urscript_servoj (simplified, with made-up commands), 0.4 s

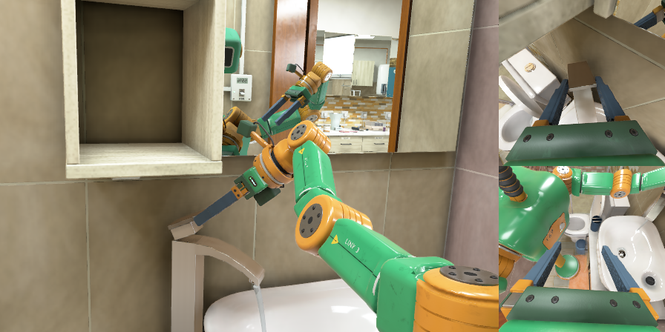R joints 116 44 -69 84 -29 101 -41, 266 -73 1351, -30 68 -67, 93 37 -5, 80. L joints 84 24 -24 40 -14 -92 -124, 518 449 1228, 26 73 -64, 95 -29 5, 52. Torso joints 930. Camera -255 317 1462, 98 8 -18, 9 -100 4
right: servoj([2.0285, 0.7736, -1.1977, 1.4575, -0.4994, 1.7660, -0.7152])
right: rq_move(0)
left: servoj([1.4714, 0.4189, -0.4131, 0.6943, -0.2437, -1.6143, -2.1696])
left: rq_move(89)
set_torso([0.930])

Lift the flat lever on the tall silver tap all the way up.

right: servoj([2.0288, 0.7658, -1.1998, 1.4592, -0.5022, 1.7587, -0.7119])
left: servoj([1.4824, 0.4312, -0.4012, 0.6795, -0.2392, -1.5796, -2.1625])
left: rq_move(120)
